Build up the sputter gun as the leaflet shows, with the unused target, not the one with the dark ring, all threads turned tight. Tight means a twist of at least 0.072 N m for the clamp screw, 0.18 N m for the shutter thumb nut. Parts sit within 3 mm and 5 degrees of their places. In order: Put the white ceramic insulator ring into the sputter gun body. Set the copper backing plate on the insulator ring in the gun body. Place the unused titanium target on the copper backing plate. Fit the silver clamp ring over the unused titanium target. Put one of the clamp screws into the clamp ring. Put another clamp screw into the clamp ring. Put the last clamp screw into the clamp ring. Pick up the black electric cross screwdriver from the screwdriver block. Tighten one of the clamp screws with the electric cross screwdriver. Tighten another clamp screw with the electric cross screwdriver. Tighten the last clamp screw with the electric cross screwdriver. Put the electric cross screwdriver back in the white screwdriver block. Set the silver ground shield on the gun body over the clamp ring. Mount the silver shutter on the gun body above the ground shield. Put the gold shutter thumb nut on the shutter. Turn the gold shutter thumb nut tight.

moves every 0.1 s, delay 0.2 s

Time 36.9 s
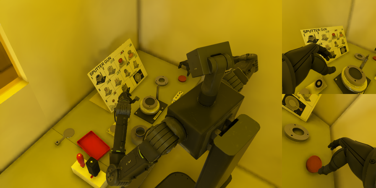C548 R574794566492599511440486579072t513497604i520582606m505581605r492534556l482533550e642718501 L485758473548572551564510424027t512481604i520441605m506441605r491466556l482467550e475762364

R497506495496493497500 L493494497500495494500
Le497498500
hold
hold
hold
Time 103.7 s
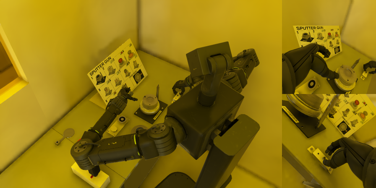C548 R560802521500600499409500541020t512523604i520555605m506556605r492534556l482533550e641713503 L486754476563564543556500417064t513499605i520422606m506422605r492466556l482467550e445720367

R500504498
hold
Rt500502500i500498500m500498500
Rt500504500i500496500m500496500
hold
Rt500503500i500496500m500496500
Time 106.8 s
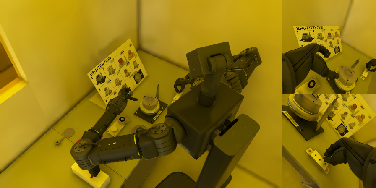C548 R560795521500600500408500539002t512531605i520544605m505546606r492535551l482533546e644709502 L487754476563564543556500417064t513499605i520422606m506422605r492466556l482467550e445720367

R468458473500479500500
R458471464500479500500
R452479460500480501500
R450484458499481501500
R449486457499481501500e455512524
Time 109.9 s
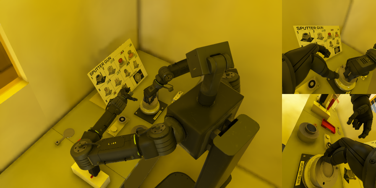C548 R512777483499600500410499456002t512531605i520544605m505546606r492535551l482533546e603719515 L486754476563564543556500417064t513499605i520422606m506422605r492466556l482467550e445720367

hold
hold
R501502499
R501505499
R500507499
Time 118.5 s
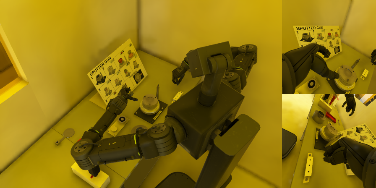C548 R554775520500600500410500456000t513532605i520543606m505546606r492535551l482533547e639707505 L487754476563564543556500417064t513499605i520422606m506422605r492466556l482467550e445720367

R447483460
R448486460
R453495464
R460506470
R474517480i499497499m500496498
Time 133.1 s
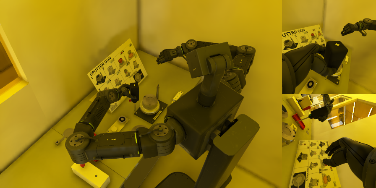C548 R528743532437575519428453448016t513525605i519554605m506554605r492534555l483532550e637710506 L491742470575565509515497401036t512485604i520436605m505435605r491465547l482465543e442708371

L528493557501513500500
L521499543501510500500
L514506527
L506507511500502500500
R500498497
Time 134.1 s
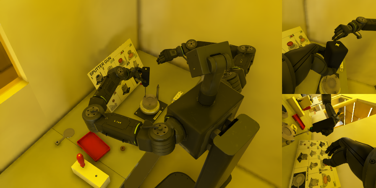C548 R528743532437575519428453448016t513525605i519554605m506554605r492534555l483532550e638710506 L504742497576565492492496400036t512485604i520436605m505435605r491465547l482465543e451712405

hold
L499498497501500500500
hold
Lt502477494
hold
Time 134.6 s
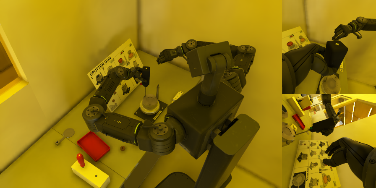C548 R528743532437575519428453448016t513525605i519554605m506554605r492534555l483532550e638710506 L505742498576565492492496400036t514485605i519436605m505436605r491464547l482465543e451712405

hold
hold
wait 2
L499501498
L498504499
L499506499
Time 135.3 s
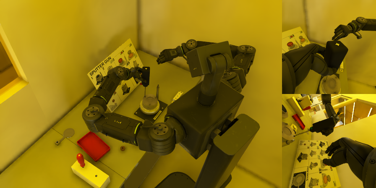C548 R528743532437575519428453448016t513525605i519554605m506554605r492534555l483532550e638710506 L504742498576565492492497400036t513485605i519436605m505436605r491464547l482465543e451713405

L499506499
Lt502477494i499513498
hold
hold
hold
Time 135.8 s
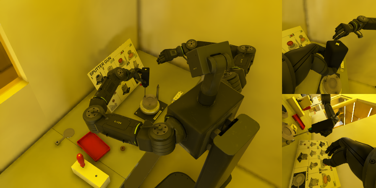C548 R528743532437575519428453448016t513525605i519554605m506554605r492534555l483532550e638710506 L504744498576565492492497400036t514485605i519436605m505436605r491464547l482465543e451714405

hold
Lt500477494
hold
hold
hold
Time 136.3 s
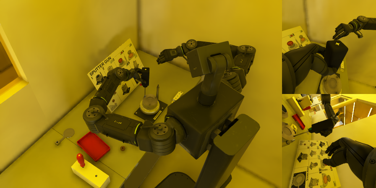C548 R528743532437575519428453448016t513525605i519554605m506554605r492534555l483532550e637710506 L504744498576565492493497400036t514485605i519436605m505436605r491464547l482465543e451714405

hold
hold
hold
hold
hold
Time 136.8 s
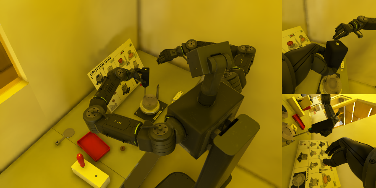C548 R528743532437575519428453448016t513525605i519554605m506554605r492534555l483532550e637710506 L504744498576565492493497400036t513485605i519436605m505436605r491464547l482465543e451714405

Lt499477494
hold
hold
hold
hold
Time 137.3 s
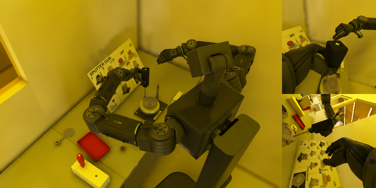C548 R528743532437575519428453448016t513525605i519554605m506554605r492534555l483532550e637710506 L504744498576565492493497400036t513485604i519436605m505436605r491464547l482465543e451714405

hold
hold
hold
hold
hold
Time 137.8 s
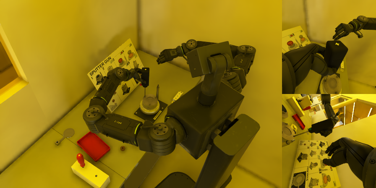C548 R528743532437575519428453448016t513525605i519554605m506554605r492534555l483532550e637710506 L504744498576565492493497400036t513485604i519436605m505436605r491464547l482465543e451714405

hold
hold
hold
hold
hold
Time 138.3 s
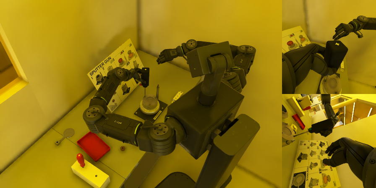C548 R528743532437575519428453448016t513525605i519554605m506554605r492534555l483532550e637710506 L504744498576565492493497400036t513485604i519436605m505436605r491464547l482465543e451714405

hold
hold
hold
hold
L500503498t499474492i499515497m500511497
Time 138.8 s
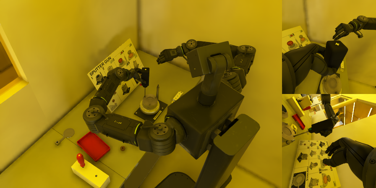C548 R528743532437575519428453448016t513525605i519554605m506554605r492534555l483532550e637710506 L504744498576565492493497400036t513485604i519436605m505436605r491464547l482465543e451714405

L500505498t500470490i499517496m500513496
Lt500469490i499518496
hold
L500504498m499514496
L500505498
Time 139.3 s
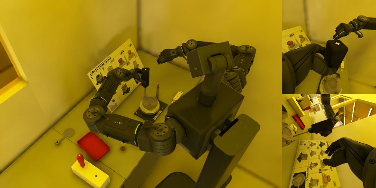C548 R528743532437575519428453448016t513525605i519554605m506554605r492534555l483532550e637710506 L504745498576565492493497400036t513484604i521436605m506436605r491464547l482465543e451714405

hold
hold
hold
L500505498
hold
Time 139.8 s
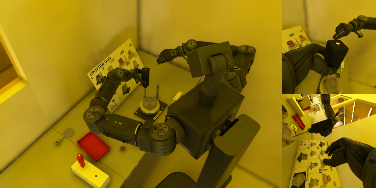C548 R528743532437575519428453448016t513525605i519554605m506554605r492534555l483532550e637710506 L504745498576565492493497400036t513485604i521436605m506436605r491464547l482465543e451715405

hold
L500505498
hold
L500505498
hold
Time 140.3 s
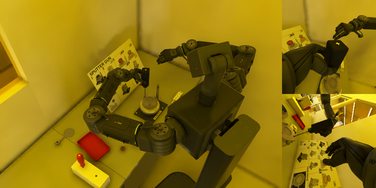C548 R528743532437575519428453448016t513525605i519554605m506554605r492534555l483532550e637710506 L504745498576565492493497400036t513485604i521436605m506436605r491464547l482465543e451715405

L500505498
hold
hold
L500505498
hold
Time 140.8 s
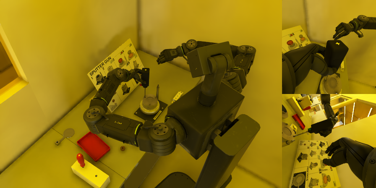C548 R528743532437575519428453448016t513525605i519554605m506554605r492534555l483532550e637710506 L504745498576565492493497400036t513485604i521436605m506436605r491464547l482465543e451715405

hold
hold
hold
Lt497468489m499512497
L500504498
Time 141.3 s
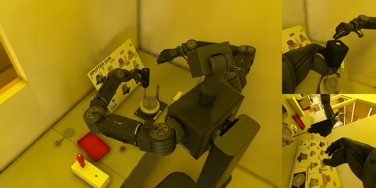C548 R528743532437575519428453448016t513525605i519554605m506554605r492534555l483532550e637710506 L504746498576565493493497400036t515485605i521436605m506436604r491464547l482465543e451715405

hold
hold
Lt494467488m500509498
hold
hold
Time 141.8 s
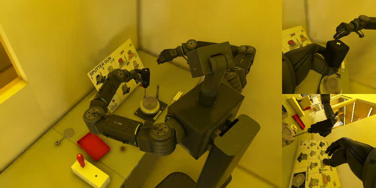C548 R528743532437575519428453448016t513525605i519554605m506554605r492534555l483532550e637710506 L504746498576565494494498400036t517486605i520436605m505438604r491464547l482465543e451715405

Lt493467489m500509499
hold
hold
Lt492467488i499517496
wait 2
L501497497t490469490i499515497m500508499
L501492497499502501500t489471490m501507499
L501491497499499501500t489472491i499514498
L500492497499495500500t490474491m501507499
L499493496500491500500t491474492i500513498e494486493
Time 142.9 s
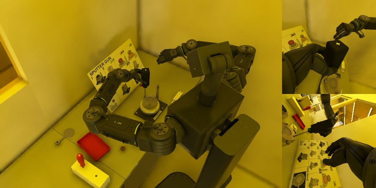C548 R528743532437575519428453448016t513525605i519554605m506554605r492534555l483532550e637710506 L504745498576565494495497400036t514486605i520436605m505437604r491464547l482465543e451714405

L499494496500487500500t493475492m501507499
L499495496501486500500
L499495496501486500500t496476493
L499496497501489500500t498476494
L499495497501492500500t501477494
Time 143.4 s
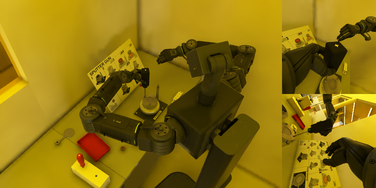C548 R528743532437575519428453448016t513525605i519554605m506554605r492534555l483532550e638710506 L504744498575565505510496401037t508485604i519436605m506436606r491464547l482465543e448708401

L500491497m500509497
L501486495501500500500t504477494
L504486489502505500500
L507493482501509500500t509478495m498511497
L510498475501513499500t511478496i498511498
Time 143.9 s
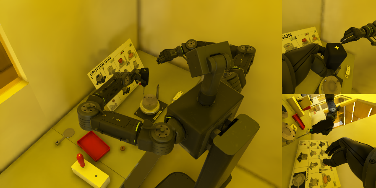C548 R528743532437575519428453448016t513525605i519554605m506554605r492534555l483532550e638710506 L504742498575565514522496402035t503484603i521437605m507434606r491464547l482465543e447701400

L512500471501516499500
L513500469502518499500t510478495
L513500471502517499500
L510503478501513499500
L506506485t507477494i499513497
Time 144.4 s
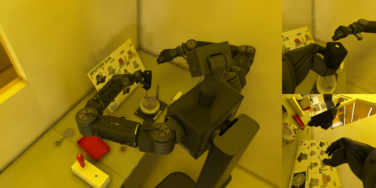C548 R528743532437575519428453448016t513525605i519554605m506554605r492534555l483532550e638710506 L508741488576565502504498400036t508485604i520436606m506435605r491464547l482465543e446707395

L503506492500504499500e501505500
hold
hold
hold
hold
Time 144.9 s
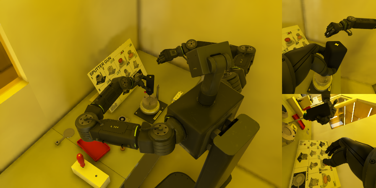C548 R528743532437575519428453448016t513525605i519554605m506554605r492534555l483532550e638710506 L510743482577564493492499400036t511485604i520436606m506436605r491464547l482465543e446711393

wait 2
L500500500
L501500502t506477494m499510497
L501502502
L501503500
hold
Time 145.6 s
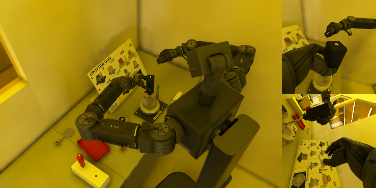C548 R528743532437575519428453448016t513525605i519554605m506554605r492534555l483532550e638710506 L511743483577564493492499400037t512485604i520436606m506436605r491464547l482465543e446711393

hold
L500501498
Lt502477494m499509498
hold
hold
hold
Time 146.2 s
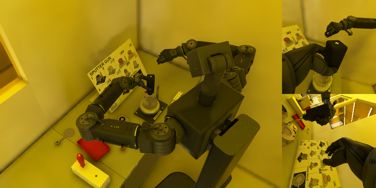C548 R528743532437575519428453448016t513525605i519554605m506554605r492534555l483532550e637710506 L511744483577564493492499400036t515485605i520435606m506436605r491464547l482465543e446711394

hold
L501496498t501477494
L501492498
L500492498
hold
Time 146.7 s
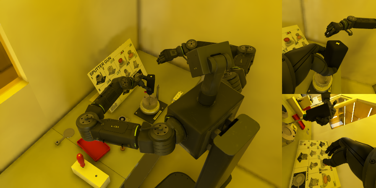C548 R528743532437575519428453448016t513525605i519554605m506554605r492534555l483532550e637710506 L511744483577564493492499400036t514485604i520436605m506436605r491464547l482465543e446711394

hold
hold
hold
hold
hold
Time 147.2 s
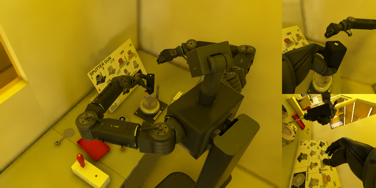C548 R528743532437575519428453448016t513525605i519554605m506554605r492534555l483532550e638710506 L511742483577564493492499400036t512485604i520436605m505436605r491464547l482465543e446710394

L500499499
L500499500
L500501500
L500503500
L500505499
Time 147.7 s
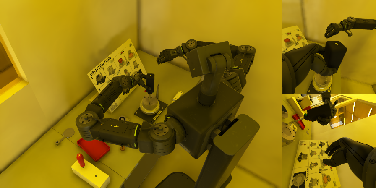C548 R528743532437575519428453448016t513525605i519554605m506554605r492534555l483532550e638710506 L511742484577564493492499400036t512485604i520436605m505436605r491464547l482465543e446710394

L500505498
L500503498
hold
hold
hold
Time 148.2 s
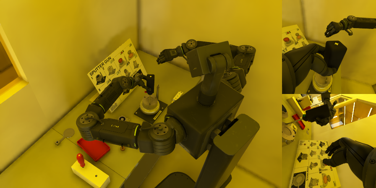C548 R528743532437575519428453448016t513525605i519554605m506554605r492534555l483532550e638710506 L511744484577564493492499400036t512485604i520435605m505436605r491464547l482465543e446712394

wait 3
L500502498t504471491i498517496m499513496
L500504498t504469490i498518496
Lm499514496
L500504498
hold
L500504498
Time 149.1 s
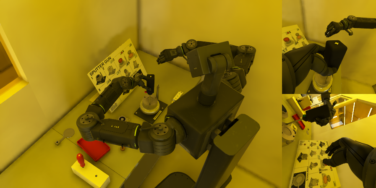C548 R528743532437575519428453448016t513525605i519554605m506554605r492534555l483532550e637710506 L511744484577564493492499400036t514485604i520435605m505436605r491464547l482465543e446712394

L500504498
hold
hold
L500504498t501469490m499513496
hold
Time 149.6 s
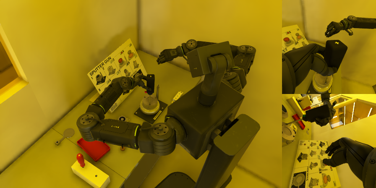C548 R528743532437575519428453448016t513525605i519554605m506554605r492534555l483532550e637710506 L511744484577564494492499400036t515485604i520435605m506436605r491464547l482465543e447712394

hold
L500505497
hold
Lt500469490
hold
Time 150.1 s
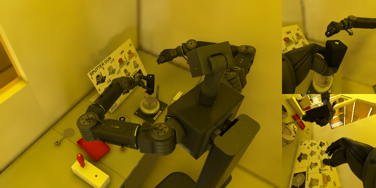C548 R528743532437575519428453448016t513525605i519554605m506554605r492534555l483532550e637710506 L511745484577564494492499400036t515485604i520435605m506436605r491464547l482465543e447713394

L501505498
hold
hold
hold
Lt499469490
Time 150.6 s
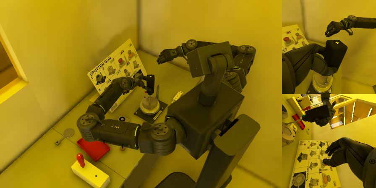C548 R528743532437575519428453448016t513525605i519554605m506554605r492534555l483532550e637710506 L511745484577563494492499400036t515485604i520435605m506436605r491464547l482465543e447713394

hold
hold
hold
hold
hold
